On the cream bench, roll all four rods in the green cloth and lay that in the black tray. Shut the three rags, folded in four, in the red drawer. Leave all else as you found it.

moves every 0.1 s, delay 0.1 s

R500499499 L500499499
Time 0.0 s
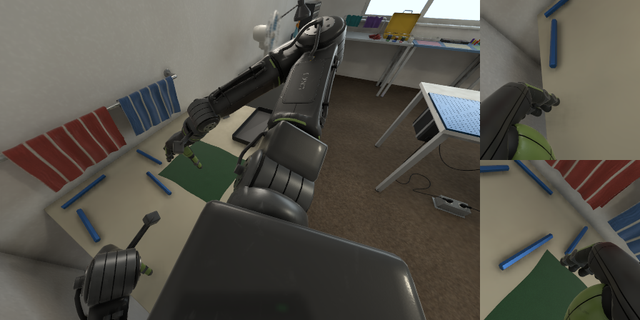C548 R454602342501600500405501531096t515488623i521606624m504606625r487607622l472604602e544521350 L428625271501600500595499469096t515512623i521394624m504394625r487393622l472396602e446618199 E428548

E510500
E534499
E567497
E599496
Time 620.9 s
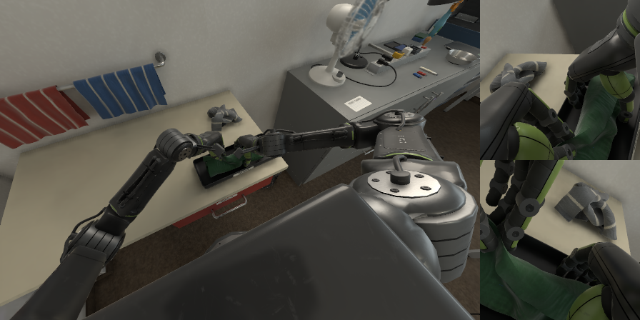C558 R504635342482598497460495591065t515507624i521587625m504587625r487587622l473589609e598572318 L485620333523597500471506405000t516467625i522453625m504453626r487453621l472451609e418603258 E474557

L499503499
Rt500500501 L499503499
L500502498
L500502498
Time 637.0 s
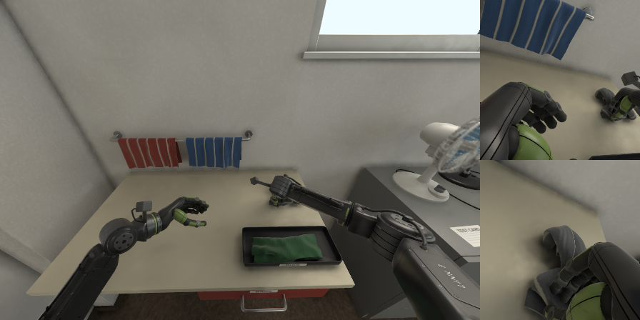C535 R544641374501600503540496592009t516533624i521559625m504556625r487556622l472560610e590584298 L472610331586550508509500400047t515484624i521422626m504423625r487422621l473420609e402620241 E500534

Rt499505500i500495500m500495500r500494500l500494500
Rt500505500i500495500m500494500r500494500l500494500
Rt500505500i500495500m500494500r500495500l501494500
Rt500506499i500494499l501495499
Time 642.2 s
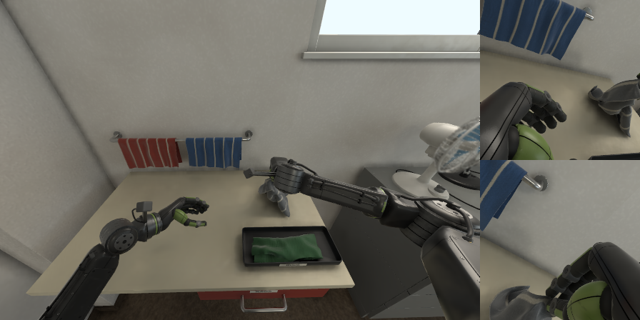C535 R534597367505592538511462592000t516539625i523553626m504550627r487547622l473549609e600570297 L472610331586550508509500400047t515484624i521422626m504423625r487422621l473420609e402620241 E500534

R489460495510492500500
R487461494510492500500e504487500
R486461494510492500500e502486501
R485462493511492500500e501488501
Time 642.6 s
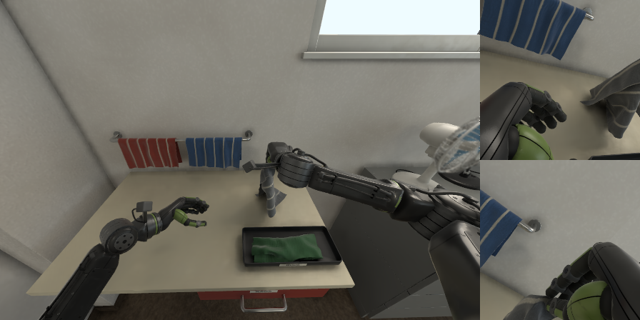C535 R528580366500586551500449586000t516540625i523553626m504550627r487547622l473549609e601564297 L472610331586550508509500400047t515484624i521422626m504423625r487422621l473420609e402620241 E500534

R484462493511492501500e498489502
R484462493510493501500
R483463493509493501500
R483463493509493501500
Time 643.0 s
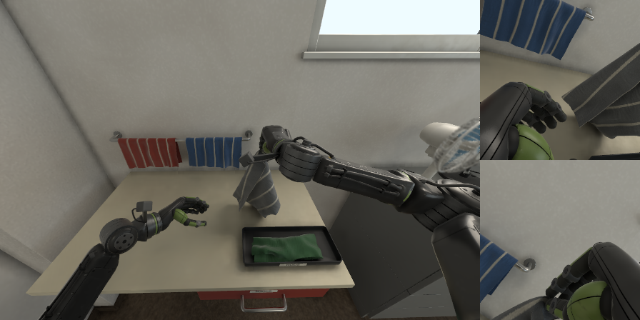C535 R521563364493577564491436576000t516540625i523553626m504549627r487547622l473549609e601559298 L472610332586550508509500400047t515484624i521422626m504423625r487422621l473420609e402620241 E500534

R485467494509494501500
R487471494507495502500e496490503
R490478495505496501500e497492502
R493485497504498501500e497495502
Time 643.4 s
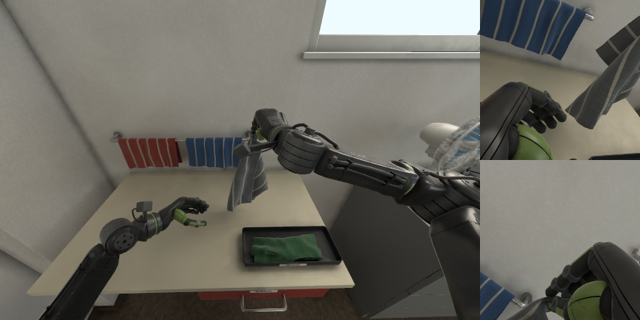C535 R514550362486569571486428568000t515543624i523553626m505543624r487547622l473549609e599555299 L472610332586550508509500400047t515484624i521422626m504423625r487422621l473420609e402620241 E500534

R497493498502499501500
hold
R501499499
hold
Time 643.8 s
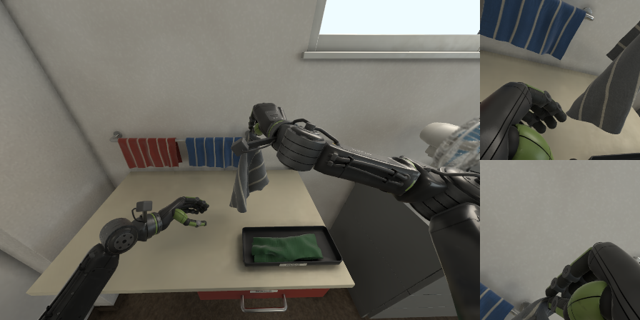C535 R513547362484567572486426566000t515543624i523553626m505543624r487547622l473549609e598553300 L472610332586550508509500400047t515484624i521422626m504423625r487422621l473420609e402620241 E500534

hold
hold
hold
hold
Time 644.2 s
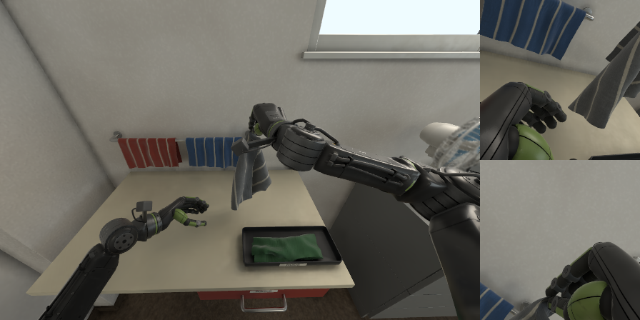C535 R513547362484567572486426566000t515543624i523553626m505543624r487547622l473549609e598553300 L472610332586550508509500400047t515484624i521422626m504423625r487422621l473420609e402620241 E500534

hold
hold
hold
hold
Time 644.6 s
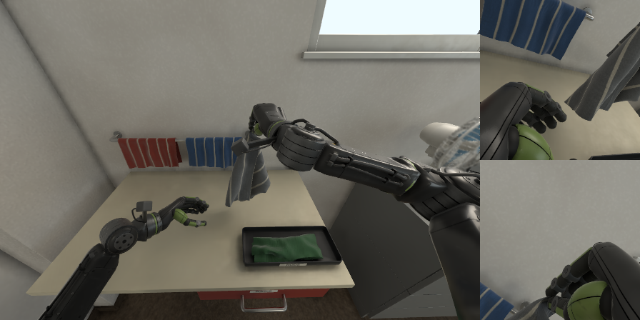C535 R513547362484567572486426566000t515543624i523553626m505543624r487547622l473549609e598553300 L472610332586550508509500400047t515484624i521422626m504423625r487422621l473420609e402620241 E500534

hold
hold
hold
hold
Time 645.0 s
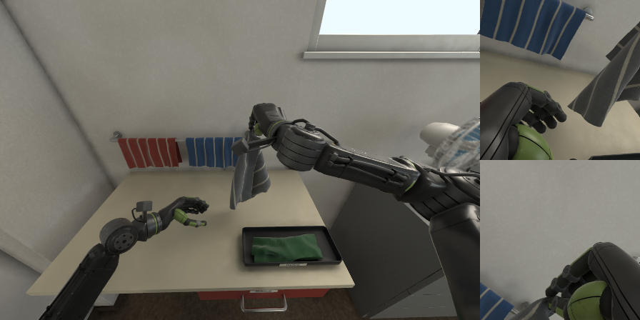C535 R513547362484567572486426566000t515543624i523553626m505543624r487547622l473549609e598553300 L472610332586550508509500400047t515484624i521422626m504423625r487422621l473420609e402620241 E500534

hold
hold
hold
hold
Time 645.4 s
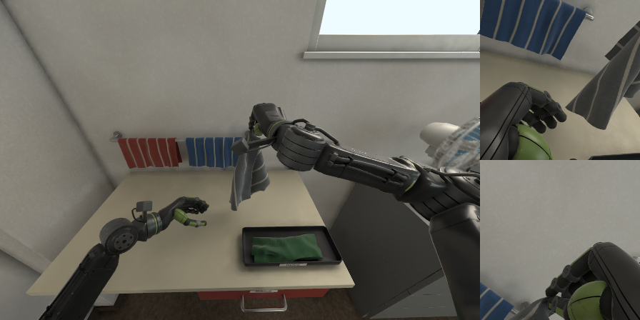C535 R513547362484567572486426566000t515543624i523553626m505543624r487547622l473549609e598553300 L472610332586550508509500400047t515484624i521422626m504423625r487422621l473420609e402620241 E500534

hold
hold
hold
hold
